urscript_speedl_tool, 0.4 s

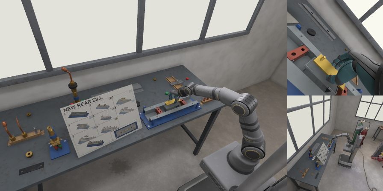R 260 861 904, -1 100 0, -47 0 88, 27, tips 13 18 104, 20 57 105, 5 57 105. Base. Camera 960, 4 67 74, 100 -7 0

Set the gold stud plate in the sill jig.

speedl(in_tool([0.003, -0.003, 0.014, 0.00, 0.00, 0.00]), a=5)
rq_move(217)
set_thumb([0.000, 0.000, 0.000])
set_index([0.000, 0.000, 0.000])
set_middle([0.000, 0.000, 0.000])
set_base([0.000, 0.000, 0.000])
